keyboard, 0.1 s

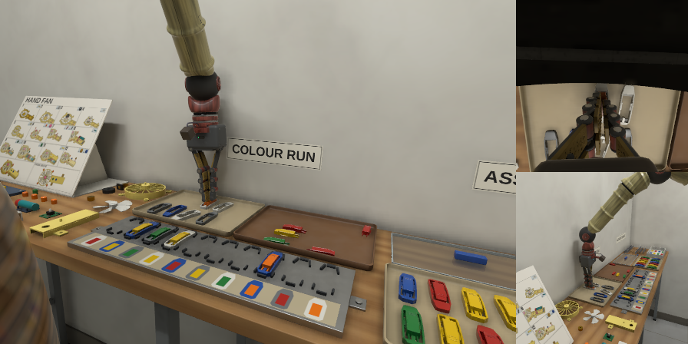R -116 231 738, 7 100 -2, 94 -7 -33, 1. Base. Camera 267, 1 22 98, 100 -4 0

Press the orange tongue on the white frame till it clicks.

> a1 f2 s1
